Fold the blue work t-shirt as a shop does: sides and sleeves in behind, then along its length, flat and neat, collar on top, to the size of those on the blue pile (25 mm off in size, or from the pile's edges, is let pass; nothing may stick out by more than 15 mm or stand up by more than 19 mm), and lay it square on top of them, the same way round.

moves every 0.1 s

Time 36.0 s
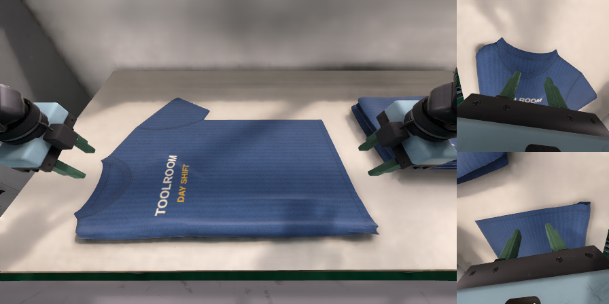C552 R578581306500599517501517401050e639526247 L422581305500599517499483599050e361537247 E500552

hold
hold
hold
hold
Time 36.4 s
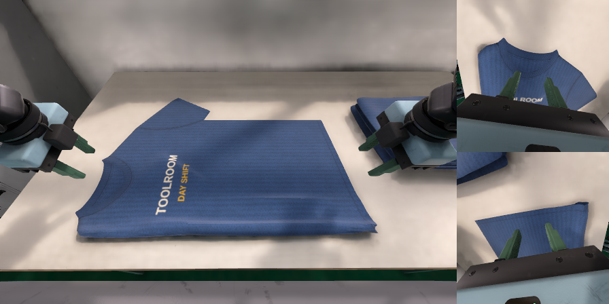C552 R578580306500598517501517402050e639526249 L422580305500598517499483598050e361537249 E500552

hold
hold
R500504513498500500500 L500504514498500500500
R500508528496501500500 L500508528496500500500
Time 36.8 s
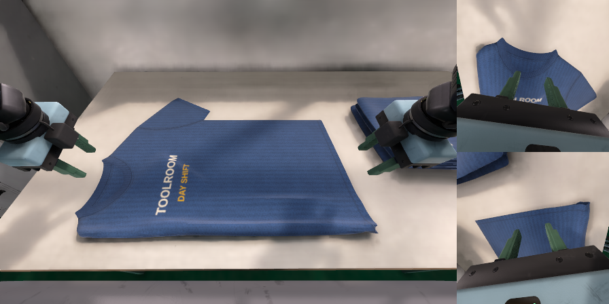C552 R578581308500599517501517401050e638526251 L422581308500599516499484599050e362537251 E500552

R499511535495501500500 L501511535495500500500
R499510534496500500500 L501511534496500500500
R500509532496500500500 L500509533496501500500
R500509531496500500500e482497525 L500509533496501500500
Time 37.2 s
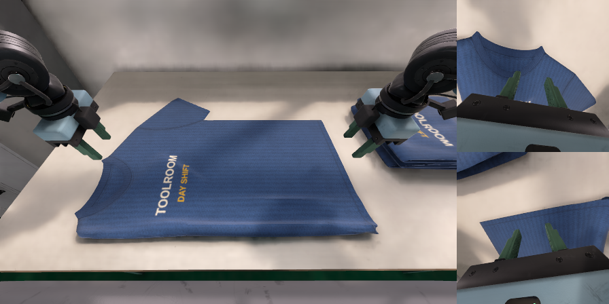C552 R578585322500600509500509400050e631526262 L422585322500600509500491600050e368539262 E500552

R499510532496500500500 L501510533496500500500
R499510532496500500500 L501510531496499500500
R500512523497500500500 L500512522497500500500
R500514513 L500514513
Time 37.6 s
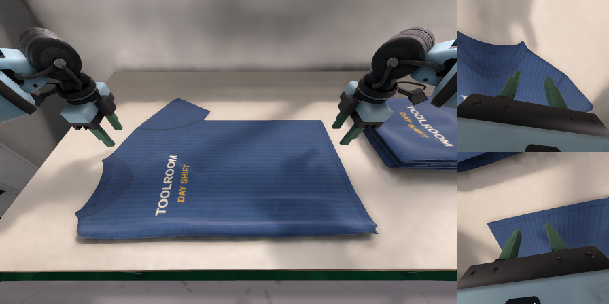C552 R578590334500600503500503400050e624526272 L422590334500600503500497600050e376541271 E500552

R500515508499500500500 L499515509499500500500
R500514508 L500514508e505502505
R500515508499500500500 L500515509499500500500
R501514508499500500500 L500513508499500500500
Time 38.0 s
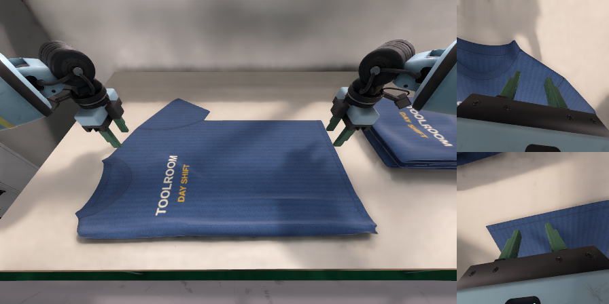C552 R578597339500600501500501400050e621529275 L422597338500600501500499600050e378543274 E500552

R500509505499500500500 L500508505
L500503502
hold
hold
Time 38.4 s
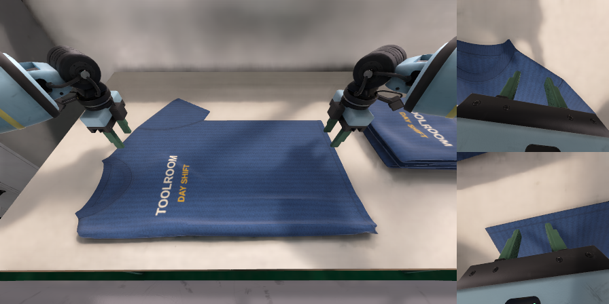C552 R578599340500600500500500400050e620531276 L422599340500600500500500600050e379544275 E500552

R501504500500500500496 L500504500500500500496
R501509500500500500492 L500508500500500500492
R500511499 L500511499
R500510500 L500510499
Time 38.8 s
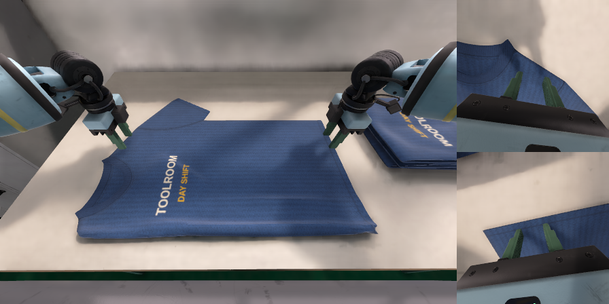C552 R578602340500600500500500400042e620532276 L422602339500600500500500600042e379545275 E500552

R500508500 L500507500
R500505500 L500505500
R500504500 L500504500
R500503500 L499504500
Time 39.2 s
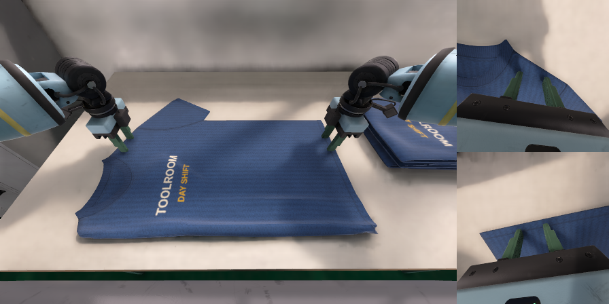C552 R578605340500600500500500400042e620533277 L422605339500600500500500600042e379546275 E500552

R500502500
hold
hold
hold
R500502500 L500501500
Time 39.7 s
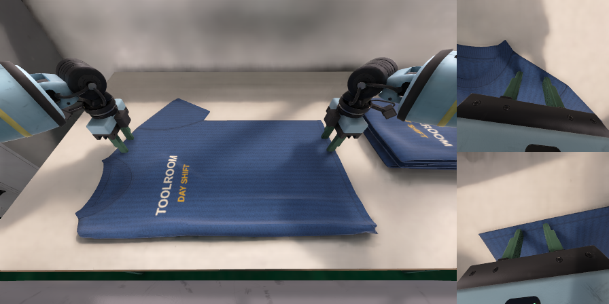C552 R578605340500600500500500400042e620533277 L422605339500600500500500600042e379546275 E500552

R500503500 L500503500
R500504500 L500504500
L500504500
L500505500
R500504500
hold
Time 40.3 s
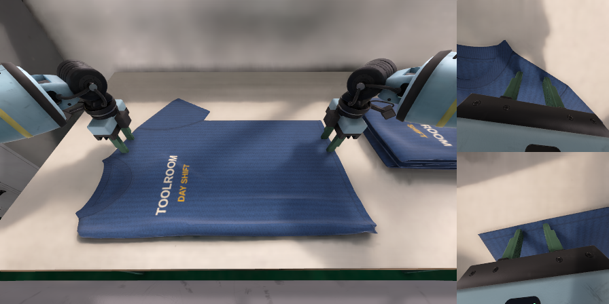C552 R578606340500600500500500400042e619534277 L422606340500600501500499600042e379547275 E500552

R500504500500500500493 L500504500499500500493
R500504499 L500504499
R500504498500500500490 L500504498500500500495
R500504497 L500504497
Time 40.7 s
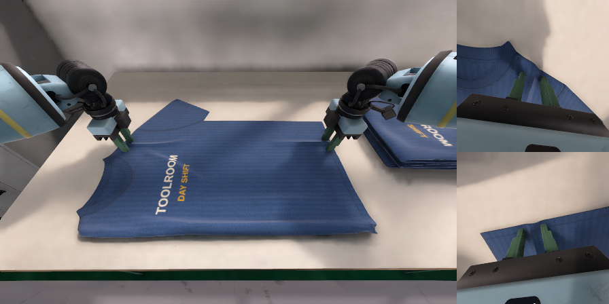C552 R578606339500600500500500400032e620534277 L422606339500600500500500600030e379547275 E500552

R500504497500500500493 L500504497500500500495
R501504496 L500504496
R501504496500500500496 L500505496499500500495
R501504496 L500505496
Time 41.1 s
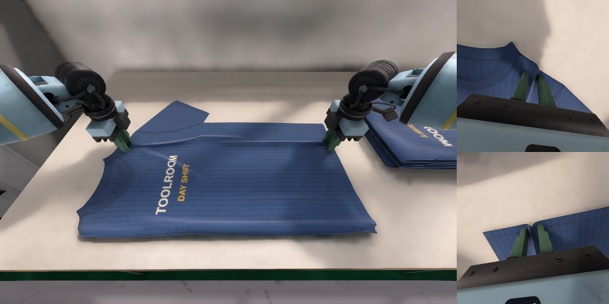C552 R578606338500600501500501400021e621533276 L422606338500600500500500600021e378547274 E500552

R500504497499500500494 L500504497499500500495
R500504497 L499504497
R500504497500500500495 L500505497500500500494
R500504496 L500504496
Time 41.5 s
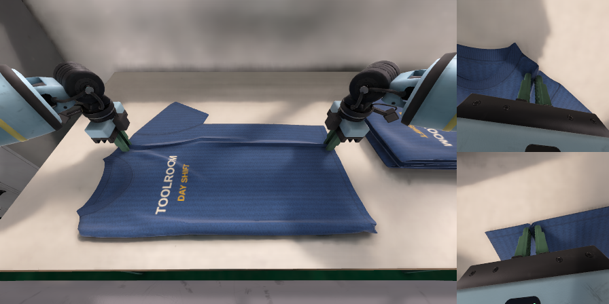C552 R578606337500600501500501400011e621533275 L422606337500600501500499600010e378547273 E500552

R500504496500500500497 L500504496499500500497
R501504497 L500505496
R501504497499500500500 L500505496
R501504497
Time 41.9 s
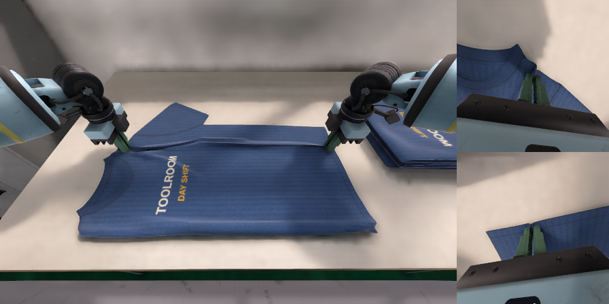C552 R578606336500600501500501400006e622533275 L422606336501600500500500600006e377547272 E500552

R501504497 L499504497
hold
L500505498
hold
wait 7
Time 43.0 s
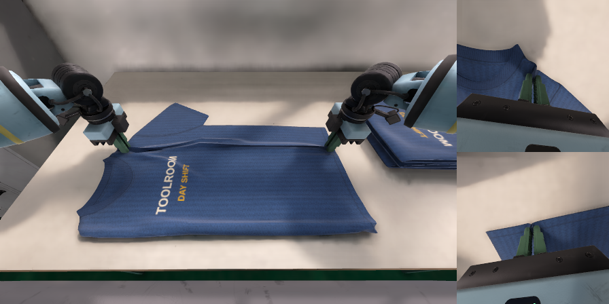C552 R578606335500600501500501400006e622533274 L422606335501600500500500600006e377547272 E500552

L500504499499500501500
R500503499499500500500 L500503499
L500502499
R500501498 L500501499
